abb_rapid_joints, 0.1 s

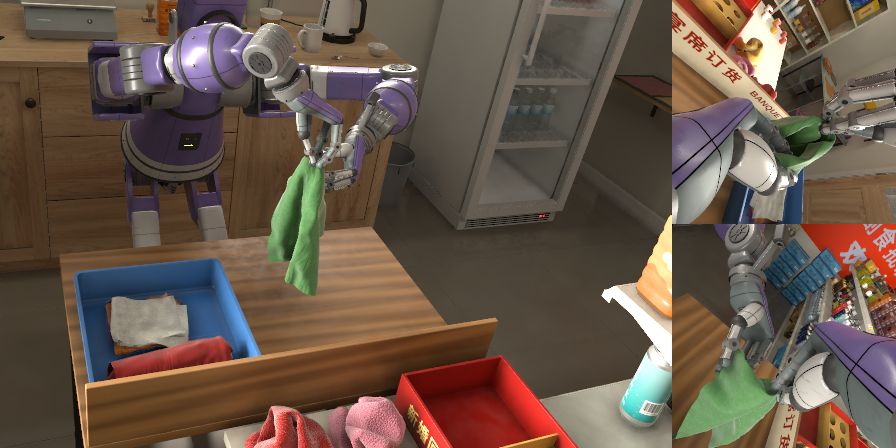R joints 148 1 -86 39 125 -79 -49, 600 92 363, 19 0 -98, 1 100 0, 0, tips 11 43 124, 23 50 126, 4 51 126, -12 47 121. L joints 145 70 -106 115 123 -22 82, 544 113 310, 4 -100 -8, -91 -7 42, 6, tips 15 -36 124, 21 -58 125, 4 -57 125, -12 -52 122. Torso joints 339. Base. Camera 1634 -404 927, -75 41 -52, 39 91 16
T_ROB_R: MoveAbsJ [148.5,1.0,-86.4,39.3,124.8,-79.4,-49.1], vmax, fine, tool0;
T_ROB_R: g_MoveTo 0.0;
T_ROB_R: Set_thumb [10.6,43.4,123.7];
T_ROB_R: Set_index [22.8,49.9,125.6];
T_ROB_R: Set_middle [4.1,50.8,125.6];
T_ROB_R: Set_ring [-12.3,46.9,121.4];
T_ROB_L: MoveAbsJ [145.1,70.2,-106.4,114.5,123.0,-21.8,82.0], vmax, fine, tool0;
T_ROB_L: g_MoveTo 6.4;
T_ROB_L: Set_thumb [14.8,-36.1,124.2];
T_ROB_L: Set_index [20.9,-57.9,125.0];
T_ROB_L: Set_middle [4.0,-56.9,124.8];
T_ROB_L: Set_ring [-12.1,-52.5,121.8];
Set_torso [338.5];
Set_base [0.0,0.0,0.0];

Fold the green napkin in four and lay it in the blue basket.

T_ROB_R: Set_thumb [17.5,62.8,115.6];
T_ROB_R: Set_index [19.7,35.7,120.1];
T_ROB_R: Set_middle [4.0,44.3,122.6];
T_ROB_R: Set_ring [-12.3,47.1,121.1];
T_ROB_L: MoveAbsJ [144.3,70.4,-105.6,114.0,124.1,-22.3,80.5], vmax, fine, tool0;
T_ROB_L: g_MoveTo 6.3;
T_ROB_L: Set_thumb [14.9,-36.6,124.1];
T_ROB_L: Set_index [20.9,-57.0,124.4];
T_ROB_L: Set_middle [4.0,-56.9,124.0];
T_ROB_L: Set_ring [-12.1,-52.9,121.8];
Set_base [0.0,0.1,0.0];
